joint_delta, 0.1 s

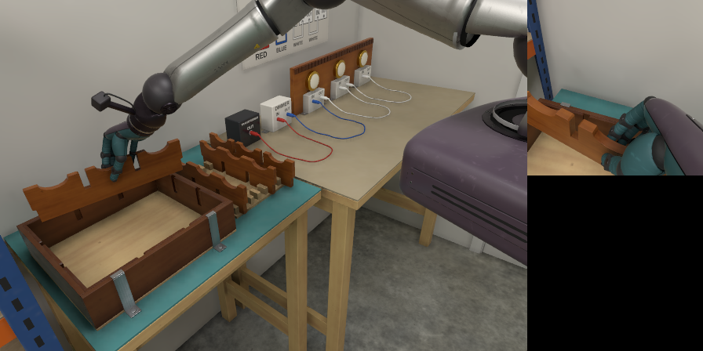R joints -16 79 44 59 85 -21 -89, 641 479 159, -6 42 -90, 98 21 3, 8, tips 15 32 124, 21 56 126, 4 55 125, -12 52 122, -27 51 109. Torso joints 892. Camera -140 521 549, 76 -41 -51, -50 -86 -6

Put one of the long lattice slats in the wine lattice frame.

R494534521462548510400492t499510497i500494498m500498499r500499499l499500500
